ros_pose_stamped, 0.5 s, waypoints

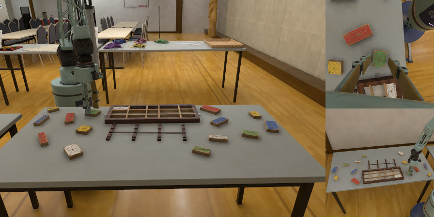R 466 -114 46, 0 0 -100, -48 88 0, 70. Base. Camera 1622 -699 585, -65 65 -41, 71 71 0
pose: {position: {x: 0.4664, y: -0.1141, z: 0.0457}, orientation: {x: -0.248, y: 0.969, z: 0.001, w: 0.001}}
gripper: {position: 0.0701}
base: {forward: 0.0000, left: 0.0000, turn_left: 0.000}

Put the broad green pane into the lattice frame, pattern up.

pose: {position: {x: 0.4666, y: -0.1142, z: 0.0379}, orientation: {x: -0.248, y: 0.969, z: 0.000, w: 0.001}}
base: {forward: 0.0000, left: -0.0001, turn_left: 0.000}
